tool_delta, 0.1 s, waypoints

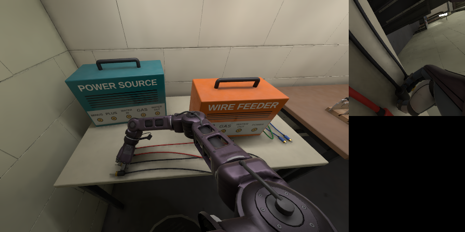R -235 548 251, -44 90 -6, 2 -6 -100, 20, tips 13 22 104, 20 52 106, 5 56 105, -8 33 55, -18 33 50. Base. Head -28 43. Camera 1363, 0 68 73, 100 0 0

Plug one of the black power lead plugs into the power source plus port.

R502498503501499498481t503530488i498485494m499487495r500500497l501500498 B500500500
